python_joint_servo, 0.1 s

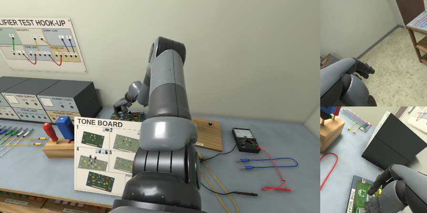R joints -16 119 -53 88 52 25 66, 367 -705 75, 4 1 -100, 98 -19 4, 3, tips 17 33 124, 25 59 125, 6 45 64, -14 43 57. L joints 55 74 -22 121 72 -96 51, 556 242 384, 0 0 -100, -100 0 0, 96, tips 17 13 122, 29 -106 123, 6 -107 125, -18 -107 121. Torso joints 687. Base. Head -83 35. Camera 61 -87 608, 10 -81 -58, -99 -12 0
right.servo_j([-0.284, 2.072, -0.928, 1.539, 0.902, 0.444, 1.154])
right.gripper.move(0.003)
right.move_thumb(0.017, 0.033, 0.124)
right.move_index(0.025, 0.059, 0.125)
right.move_middle(0.006, 0.045, 0.064)
right.move_ring(-0.014, 0.043, 0.057)
left.servo_j([0.961, 1.291, -0.378, 2.116, 1.259, -1.669, 0.895])
left.gripper.move(0.096)
left.move_thumb(0.017, 0.013, 0.122)
left.move_index(0.029, -0.106, 0.123)
left.move_middle(0.006, -0.107, 0.125)
left.move_ring(-0.018, -0.107, 0.121)
torso.move(0.687)
base.move(0.000, 0.000, 0.000)
head.move(-1.450, 0.619)

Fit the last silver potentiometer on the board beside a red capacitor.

right.servo_j([-0.316, 1.931, -0.768, 1.390, 0.551, 0.410, 1.410])
right.gripper.move(0.000)
right.move_thumb(0.020, 0.046, 0.120)
right.move_index(0.024, 0.046, 0.120)
right.move_ring(-0.013, 0.043, 0.056)
left.servo_j([0.961, 1.292, -0.378, 2.118, 1.260, -1.670, 0.895])
head.move(-1.447, 0.619)
